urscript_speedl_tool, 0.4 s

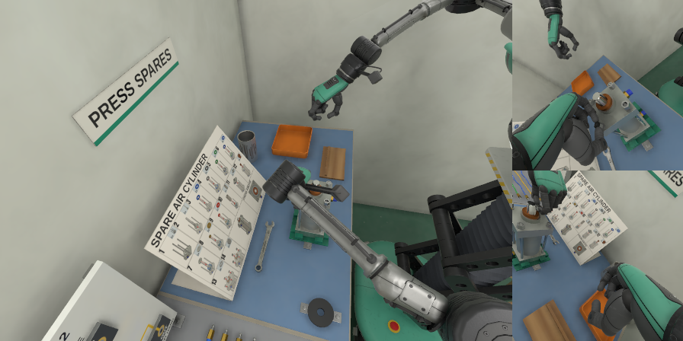R 173 500 657, 0 100 -1, -98 0 -18, 8, tips 17 30 106, 18 64 108, 6 44 74, -10 40 66, -21 39 60. L 63 542 378, 0 100 0, -32 0 -95, 3, tips 18 -33 106, 18 -60 108, 7 -44 65, -9 -41 58, -21 -41 52. Base. Camera 729, -7 74 67, 100 10 0

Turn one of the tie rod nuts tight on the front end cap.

speedl(in_tool([0.000, 0.000, 0.000, 0.00, 0.00, 0.00]), a=5) # right
rq_move(234) # right
set_thumb([0.000, 0.000, 0.000]) # right
set_index([0.000, 0.000, 0.000]) # right
set_middle([0.000, 0.000, 0.000]) # right
set_ring([0.000, 0.000, 0.000]) # right
set_little([0.000, 0.000, 0.000]) # right
speedl(in_tool([0.000, 0.005, 0.000, 0.00, 0.00, -1.46]), a=5) # left
rq_move(234) # left
set_thumb([0.000, 0.010, 0.001]) # left
set_index([-0.001, -0.007, 0.000]) # left
set_middle([0.000, 0.000, 0.000]) # left
set_ring([0.000, 0.000, 0.000]) # left
set_little([0.000, 0.000, 0.000]) # left
set_base([0.000, 0.000, 0.000])
